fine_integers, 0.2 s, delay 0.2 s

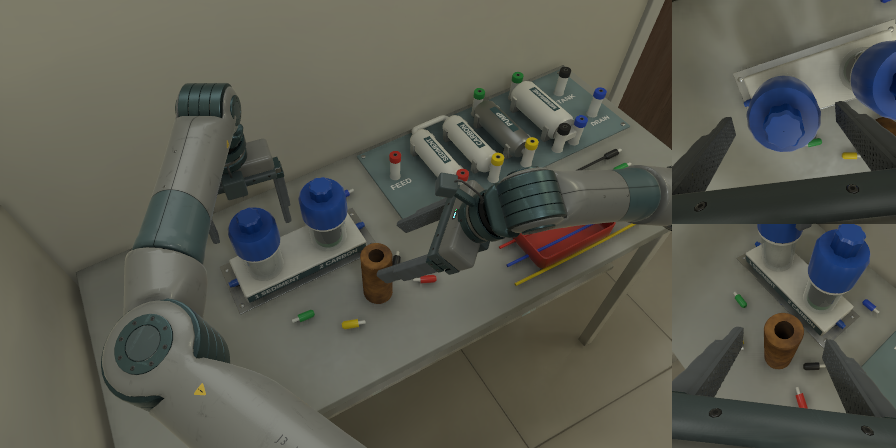R 595 131 161, 47 48 -74, 71 -70 0, 92. L 752 334 164, 0 0 -100, -11 -99 0, 116. Base. Camera 167 351 893, 57 -16 -80, -39 -92 -9
59528,13113,16066,-24867,-10412,-9520,9226,75160,33395,16420,-31369,1677,-6,11621,0,0,0

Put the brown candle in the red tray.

61055,14725,13528,-24934,-10467,-9447,9226,72570,33070,24048,-30796,1654,-3318,11621,6,4,3
